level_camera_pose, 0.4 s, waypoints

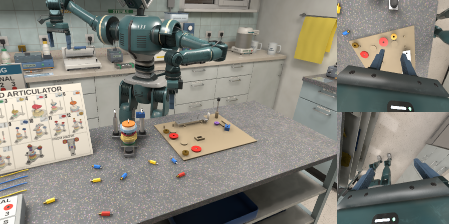R -577 259 1349, 0 100 0, -92 0 40, 110. L 29 440 1017, 0 100 0, 1 0 100, 45. Base. Camera 600, 1 43 90, 100 -3 0
R356565587500600500408500540110 L507610504500600500501500600045 B500500500

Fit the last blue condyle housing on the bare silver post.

L544617512501600501518499598045
